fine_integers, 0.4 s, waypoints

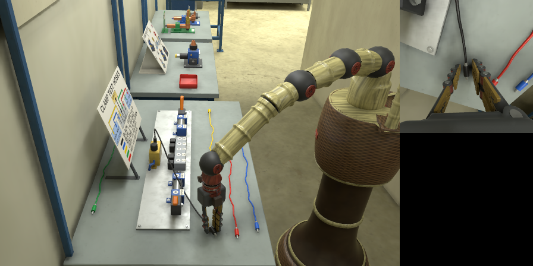R 615 576 872, -5 7 -100, -78 -62 0, 29. Base. Camera 520 1502 1880, 13 -83 -54, -98 -18 3
61470,57584,87236,-27931,13460,1213,2934,0,0,0

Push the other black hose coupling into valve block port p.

61453,57564,87104,-27890,13439,1200,40,0,-1,-1
